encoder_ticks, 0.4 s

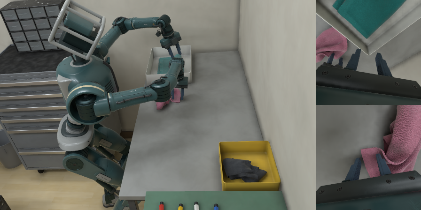R joints 88 -5 -96 65 -86 85 -5, 465 93 821, -7 1 -100, -96 28 7, 41. L joints 108 58 -95 99 -86 86 -26, 506 289 979, 24 -6 -97, 90 40 20, 40. Torso joints 301. Base. Camera 280 -1268 1769, 4 81 -58, 98 -14 -12
3045,1991,957,2782,1074,3010,1996,41,3279,2710,967,3176,1075,3030,1756,40,301,0,0,2048

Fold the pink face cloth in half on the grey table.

3035,1990,951,2778,1068,3001,1994,41,3279,2709,967,3175,1075,3030,1755,40,301,0,0,2048
